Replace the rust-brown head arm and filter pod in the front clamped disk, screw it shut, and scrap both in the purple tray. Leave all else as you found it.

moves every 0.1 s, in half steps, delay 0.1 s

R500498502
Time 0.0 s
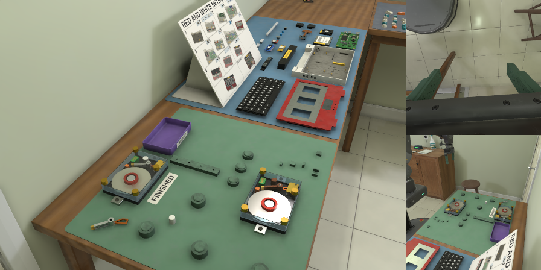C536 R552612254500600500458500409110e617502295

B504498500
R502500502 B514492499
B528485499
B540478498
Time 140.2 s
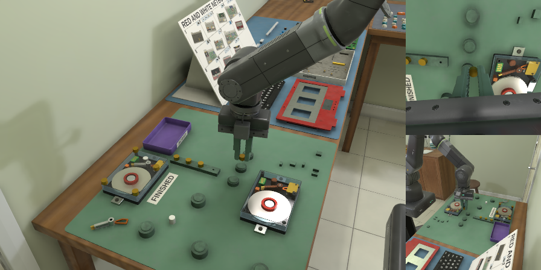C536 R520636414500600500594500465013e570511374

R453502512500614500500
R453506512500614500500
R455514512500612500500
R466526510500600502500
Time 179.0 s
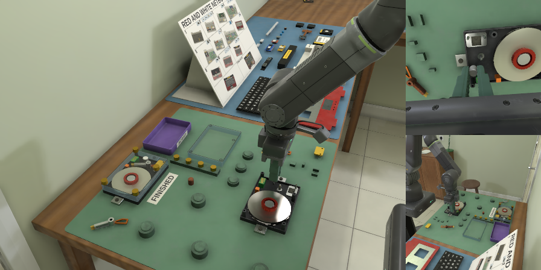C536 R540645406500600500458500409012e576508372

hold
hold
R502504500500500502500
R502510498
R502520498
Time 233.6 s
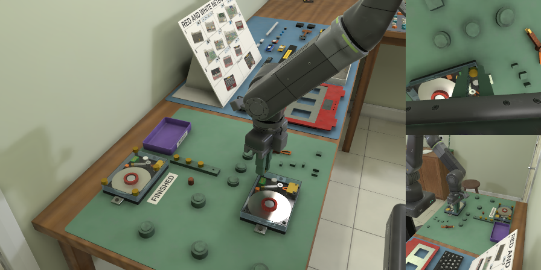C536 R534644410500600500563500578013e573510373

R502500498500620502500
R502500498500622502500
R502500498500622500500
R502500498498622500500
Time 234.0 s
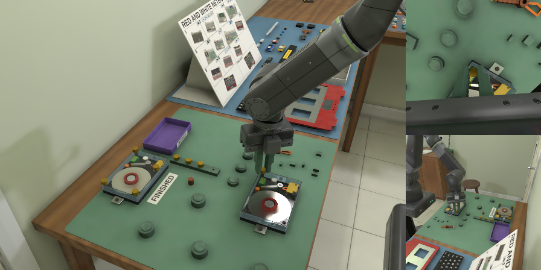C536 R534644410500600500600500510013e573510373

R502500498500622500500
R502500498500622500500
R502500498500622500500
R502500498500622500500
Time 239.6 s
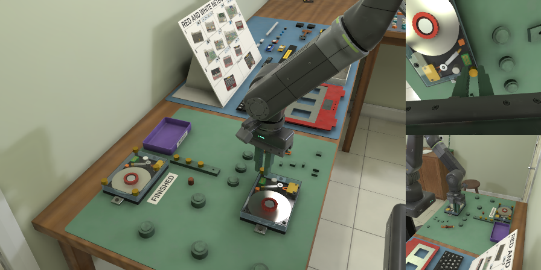C536 R534644410500600500429500571013e573510373

R502500500500624500500
R502500498500616500512
R502500498500574500500
hold
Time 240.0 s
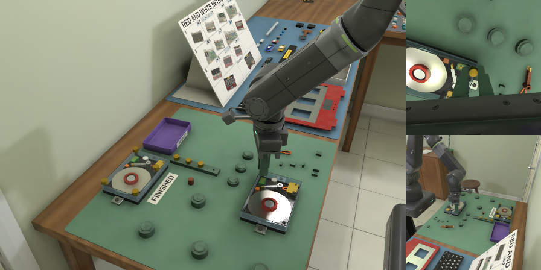C536 R534644410500600500509500600013e573510374

hold
hold
R500498500
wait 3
R502494500
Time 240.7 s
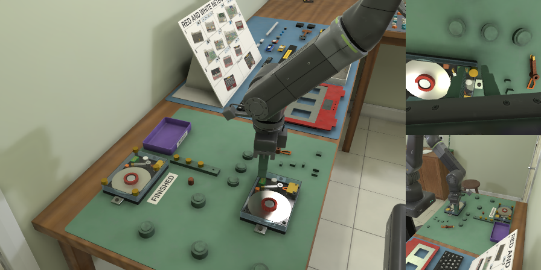C536 R534644410500600500521500598025e573510374

R502488500
R502480500
R500476498500496500500
R494474500500470502500
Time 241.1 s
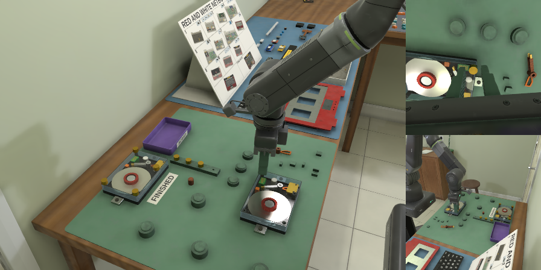C536 R534641410500600500521500598025e574509373

R484476505500438500500
R468480510500412500500
R455486514500398500500
R449492516500394500500
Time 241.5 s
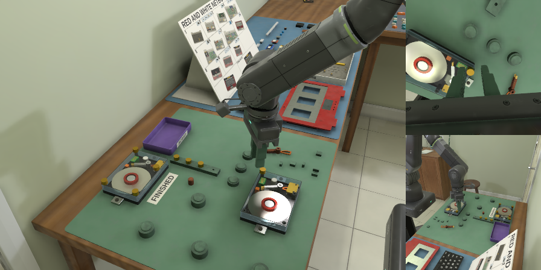C536 R529637412500600500472500596025e575508372

R449496516500392500500
R449498514500392500500
R449498514500392502500
R449498514500392502500
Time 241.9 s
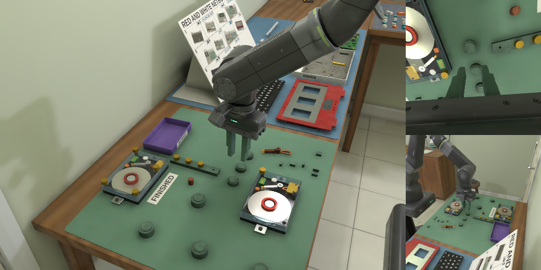C536 R517636415501600500412500548025e569512374

R449498516500392500500
R451500516500392500500
R449504516500392500500
R449512514500392502500
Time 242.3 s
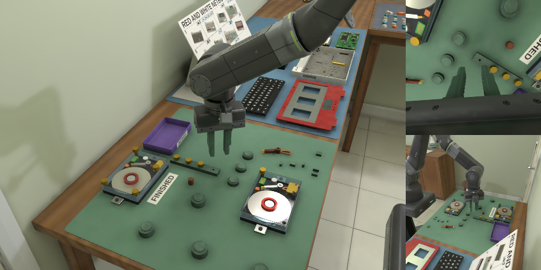C536 R506636419500600500404500471025e563516376

R451522514500394502500
R464534510500404500500
R478540507500422500500
R490528502500454500500
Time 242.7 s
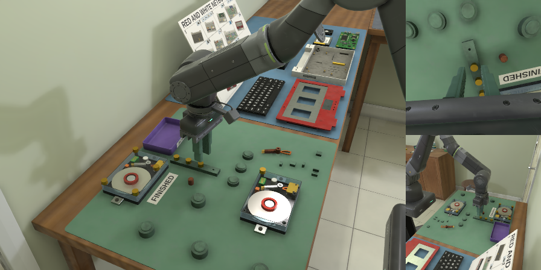C536 R497642422501600500449500414025e554523379

hold
R502498498502498502500
hold
hold
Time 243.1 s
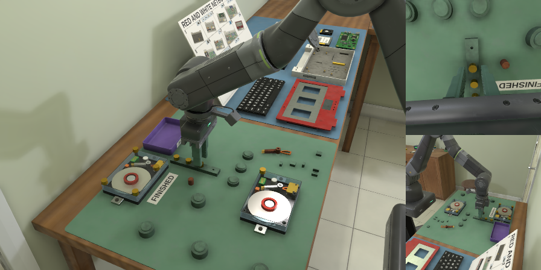C536 R496644422500600500460500408025e552525380

R502504500500502500500
R502512502500504500500
R502514500500504500500
R502514500
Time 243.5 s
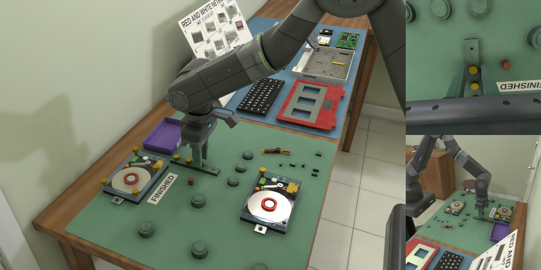C536 R496647422500600500459500409025e551526381

R502510498
R502506500500500500475
R502502500500498500500
R502500500500496500500
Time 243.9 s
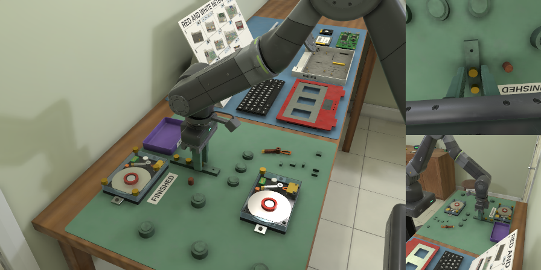C536 R496648422500600500459500409025e550527381

hold
hold
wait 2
R500490498
R500482498
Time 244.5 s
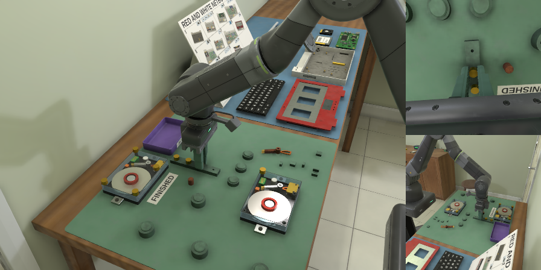C536 R496648422500600500460500408013e550527381

R502472500
R504466500500494500500
R510460492500468500500
R517458479500440500500
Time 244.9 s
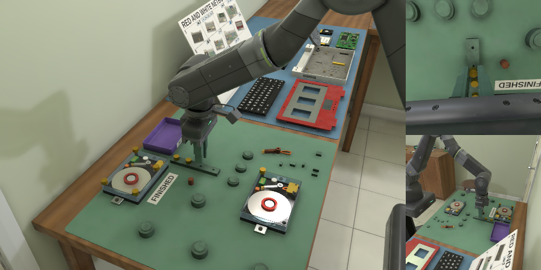C536 R497641421500600500469500405013e554523379

R534464460500416500500
R547472446500402500500
R553484437500396500500
R553492437500394500500
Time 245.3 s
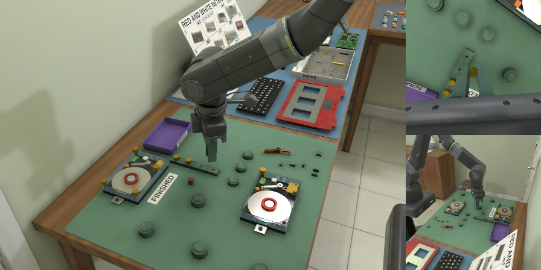C536 R504636413500600500527500404013e560517374

R555498437500394498500
R555498437500394498500
R553498437500394500500
R555498437498396500500
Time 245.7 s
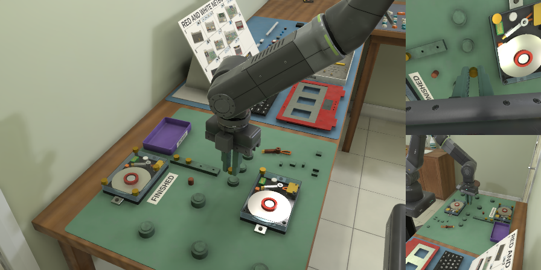C536 R515635400500600501587500451013e569510367

R555498437498396500500
R555500437500394500500
R555500437500394500500
R555500437500394498500
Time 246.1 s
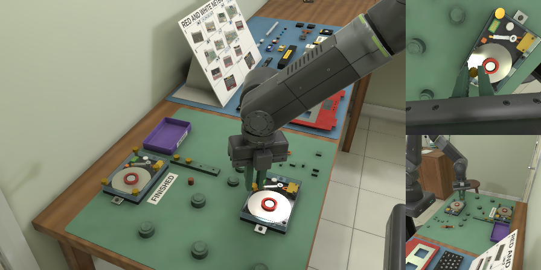C536 R526635386500600500597500526013e578505360

R553504437500396500500
R551508441498398500500
R540514456498406500500
R525518473500422500500
